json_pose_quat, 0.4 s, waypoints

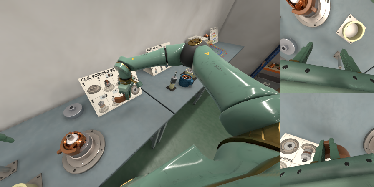R 511 -148 194, -1 -2 -100, -72 69 -1, 13. L 406 370 258, 3 -13 -99, -59 80 -12, 76. Base. Camera 111 -36 617, 65 -31 -69, -44 -90 0
{"right": {"position": [0.511, -0.148, 0.194], "rotation": [0.006, 0.391, -0.920, 0.006], "gripper": 0.013}, "left": {"position": [0.406, 0.370, 0.258], "rotation": [0.004, 0.313, -0.947, 0.065], "gripper": 0.076}, "base": [0.000, 0.000, 0.000]}

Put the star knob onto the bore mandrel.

{"right": {"position": [0.511, -0.148, 0.193], "rotation": [0.007, 0.391, -0.920, 0.003], "gripper": 0.000}, "left": {"position": [0.418, 0.409, 0.275], "rotation": [-0.007, 0.084, -0.995, 0.046]}, "base": [0.000, 0.000, -0.001]}
